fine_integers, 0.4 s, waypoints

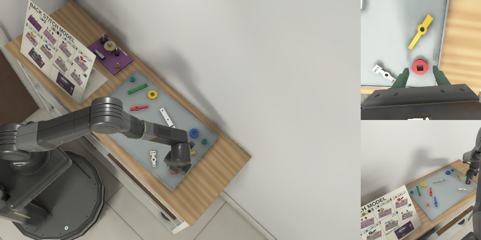R 464 -476 889, 0 0 -100, 17 -99 0, 63. Base. Camera 96 -619 2376, 35 18 -92, 67 -73 11
46424,-47643,88949,-31278,-2653,-35,6290,0,0,0

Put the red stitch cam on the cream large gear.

46443,-47622,86970,-31279,-2516,-20,6290,22,3,-4
